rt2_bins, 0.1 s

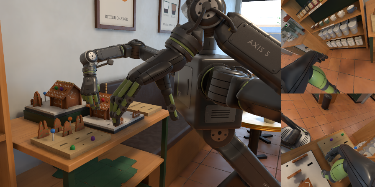R 429 -250 929, -20 -26 -94, 14 95 -29, 32, tips 15 24 124, 24 70 126, 6 70 125, -10 40 66, -22 39 59. L 306 400 1085, 0 0 -100, -100 0 0, 96, tips 15 12 123, 21 -106 124, 4 -106 125, -13 -107 122, -28 -104 102. Base. Camera 382 860 1236, -14 -97 -22, -99 13 2

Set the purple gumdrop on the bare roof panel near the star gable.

0 129 148 122 143 117 127 172 128 128 128 128 128 128 128 128 128 128 128 128 128 128 128 128 128 128 128 128 128 0 128 128 128 128 128 128 128 128 128 128 128 128 128 128 128 128 128 128
